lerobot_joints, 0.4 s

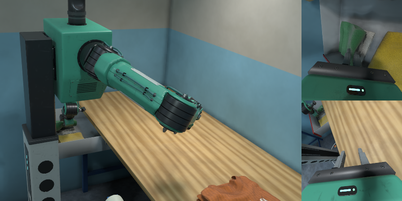R joints 59 79 -87 125 105 -46 -40, 395 -254 1006, -1 64 -77, 94 -26 -22, 42. L joints 31 64 -122 113 11 -89 98, 117 503 748, 0 70 -72, 0 -72 -70, 9. Torso joints 781. Base. Camera -367 -1408 1696, 46 81 -37, 88 -47 6
{"right_j1.pos": 59.1, "right_j2.pos": 79.0, "right_j3.pos": -87.0, "right_j4.pos": 125.0, "right_j5.pos": 104.8, "right_j6.pos": -45.5, "right_j7.pos": -40.5, "right_grip.pos": 38, "left_j1.pos": 31.4, "left_j2.pos": 64.0, "left_j3.pos": -121.5, "left_j4.pos": 113.1, "left_j5.pos": 10.7, "left_j6.pos": -88.9, "left_j7.pos": 97.5, "left_grip.pos": 8, "t1.pos": 781.0, "forward.pos": 0.0, "left.pos": 0.0, "turn_left.pos": 0.0}

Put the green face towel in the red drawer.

{"right_j1.pos": 59.1, "right_j2.pos": 79.0, "right_j3.pos": -87.0, "right_j4.pos": 125.0, "right_j5.pos": 104.8, "right_j6.pos": -45.5, "right_j7.pos": -40.5, "right_grip.pos": 38, "left_j1.pos": 29.7, "left_j2.pos": 60.3, "left_j3.pos": -120.7, "left_j4.pos": 109.4, "left_j5.pos": 11.9, "left_j6.pos": -90.4, "left_j7.pos": 98.4, "left_grip.pos": 4, "t1.pos": 781.0, "forward.pos": -0.1, "left.pos": 0.0, "turn_left.pos": 0.0}
